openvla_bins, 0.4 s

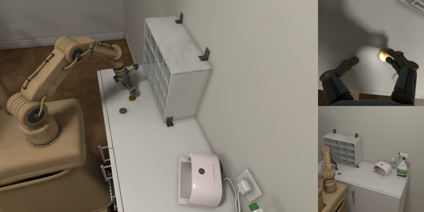R -153 -83 1026, 18 62 76, 62 54 -58, 55, tips 0 -31 109, 10 39 120, -10 38 119. Camera 766, 8 -64 -76

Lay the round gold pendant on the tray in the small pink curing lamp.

135 138 122 127 104 128 118 128 126 130 128 122 123 128 123 124
